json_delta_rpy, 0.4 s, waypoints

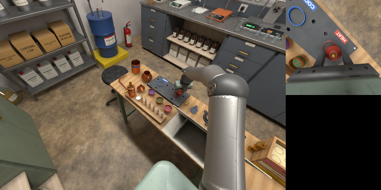R 573 412 68, 11 13 -99, 77 -64 0, 49. Base. Head 46 53. Camera -16 204 765, 42 43 -80, 71 -70 0

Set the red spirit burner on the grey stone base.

{"arm": {"position": {"x": -5.6, "y": 14.1, "z": -12.8}, "rotation": {"roll": 0.2, "pitch": -0.1, "yaw": 0.0}, "grip": 0.36}, "base": {"forward": 0.0, "left": -0.2, "turn_left": 0.0}}
